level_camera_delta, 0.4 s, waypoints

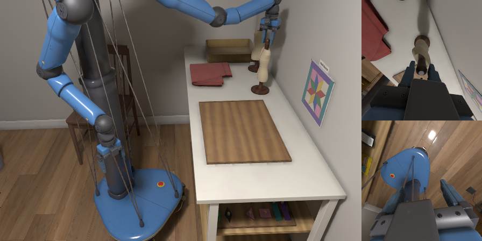R -332 912 946, 0 100 0, -70 0 -71, 94. L 463 575 1533, 0 100 0, 78 0 -63, 36. Base. Camera 1683, -1 58 81, 100 3 0

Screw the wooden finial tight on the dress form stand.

R500500500 L500500500500398500500 B500500500
